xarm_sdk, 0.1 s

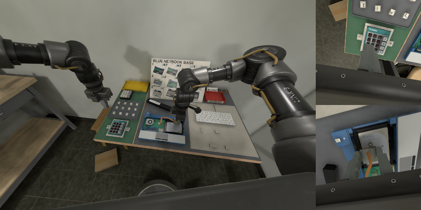R 472 -169 70, 0 0 -100, -97 23 0, 33. L 550 237 166, 0 0 -100, -25 -97 0, 0. Base. Camera 129 -9 609, 67 -7 -74, -11 -99 0
right.set_servo_cartesian([471.9, -169.4, 70.5, 179.8, -0.2, -103.2])
right.set_gripper_position(253)
left.set_servo_cartesian([549.7, 236.9, 166.1, -179.9, 0.0, -14.3])
left.set_gripper_position(0)
base.move(0.0, 0.0, 0.0)

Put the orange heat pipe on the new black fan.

right.set_servo_cartesian([487.7, -109.8, 70.3, 179.8, 0.3, -103.7])
right.set_gripper_position(0)
left.set_servo_cartesian([549.3, 236.8, 166.3, -180.0, 0.0, -14.3])
left.set_gripper_position(11)
